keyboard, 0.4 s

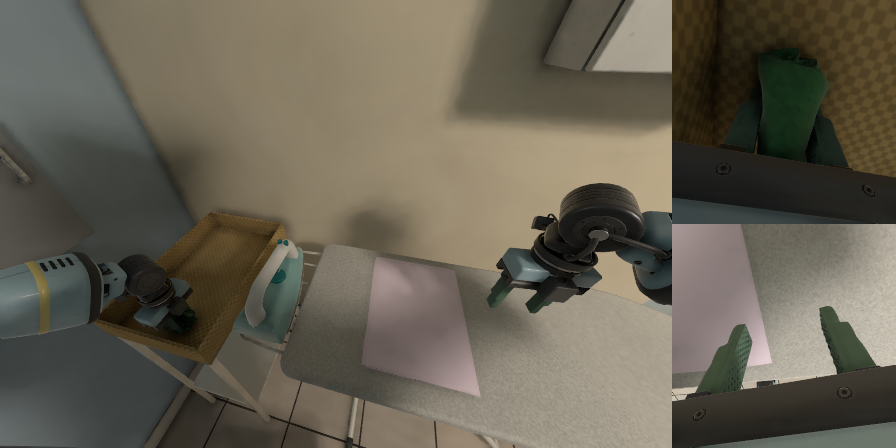R 337 388 228, -1 100 0, 99 1 -14, 60. L -420 601 296, -1 100 -1, 23 1 97, 33. Base. Head 2 40. Camera 1391, 0 65 76, 100 0 0

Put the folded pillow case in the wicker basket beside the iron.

L> d1 r4 w7 z31
